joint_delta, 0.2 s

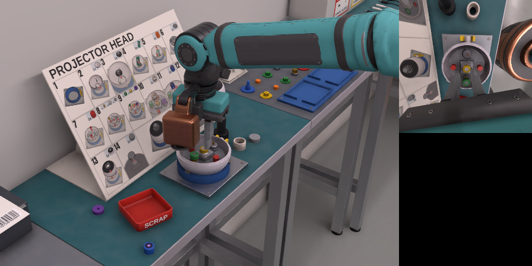R joints -6 1 106 0 73 -106, 655 60 88, 0 0 -100, -93 -37 0, 24. Camera -72 837 803, 57 -61 -55, -73 -69 1

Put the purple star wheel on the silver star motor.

R457515467500519543506
